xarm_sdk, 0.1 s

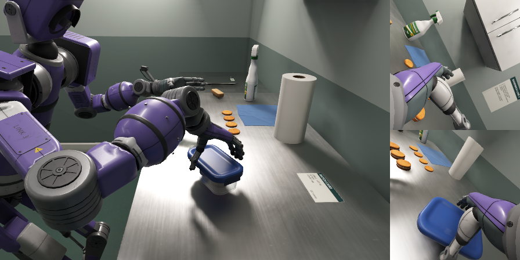R 549 -108 58, 3 1 -100, 89 46 3, 96, tips 15 -21 118, 21 115 119, 4 115 120, -13 115 116. L 475 236 180, 49 -85 19, -87 -50 1, 96, tips 16 19 120, 21 -112 121, 4 -113 122, -13 -113 118. Camera 474 -729 450, 3 90 -43, 100 -3 1
right.set_servo_cartesian([548.8, -107.6, 58.4, 178.5, 0.3, 117.6])
right.set_gripper_position(850)
right.move_thumb(15.1, -21.1, 117.7)
right.move_index(21.4, 114.8, 118.8)
right.move_middle(4.4, 114.9, 120.2)
right.move_ring(-13.0, 115.4, 116.0)
left.set_servo_cartesian([475.4, 235.7, 179.9, 2.9, -79.1, 117.2])
left.set_gripper_position(850)
left.move_thumb(15.5, 18.6, 119.6)
left.move_index(21.0, -111.9, 120.5)
left.move_middle(4.2, -113.0, 121.7)
left.move_ring(-12.7, -113.2, 117.7)

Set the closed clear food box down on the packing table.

right.set_servo_cartesian([548.9, -107.6, 63.4, 178.5, 0.3, 117.6])
right.move_thumb(14.9, -21.2, 117.5)
right.move_index(21.4, 114.8, 118.9)
right.move_middle(4.5, 115.0, 120.1)
right.move_ring(-12.9, 115.5, 116.0)
left.set_servo_cartesian([475.4, 235.8, 179.8, 3.3, -79.0, 116.8])
left.move_thumb(15.5, 18.7, 119.6)
left.move_index(20.8, -112.4, 119.8)
left.move_middle(3.8, -112.9, 121.3)
left.move_ring(-12.7, -113.9, 118.2)
